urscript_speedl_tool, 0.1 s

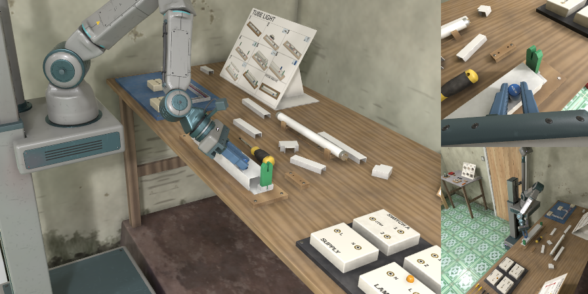R 62 615 1162, 76 64 -11, -14 0 -99, 19. Base. Camera 1528, 0 44 90, 100 -1 0

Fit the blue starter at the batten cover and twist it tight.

speedl(in_tool([0.001, 0.000, 0.001, -0.59, 0.01, 0.47]), a=5)
rq_move(255)
set_base([0.000, 0.000, 0.00])
